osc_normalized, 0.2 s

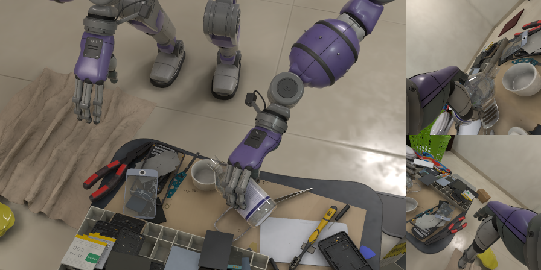R 553 -60 421, 0 0 -100, 100 0 0, 96, tips 15 -12 123, 21 106 124, 4 106 125, -13 107 122. L 641 258 319, 43 10 -90, -82 47 -33, 58, tips 16 -11 124, 20 -83 125, 3 -85 125, -13 -83 121. Camera 1307 321 1268, -64 -14 -76, -25 97 2

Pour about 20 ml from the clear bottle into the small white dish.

[0.000, 0.000, 0.000, 0.000, 0.000, 0.000, -1.00, 0.000, 0.000, 0.000, 0.000, 0.000, 0.000, 0.000, 0.000, 0.000, 0.000, 0.000, 0.000, 0.002, 0.001, -0.024, 0.059, -0.042, 0.000, 0.11, 0.000, 0.000, 0.000, 0.000, 0.000, 0.000, 0.000, 0.000, 0.000, 0.000, 0.000, 0.000]
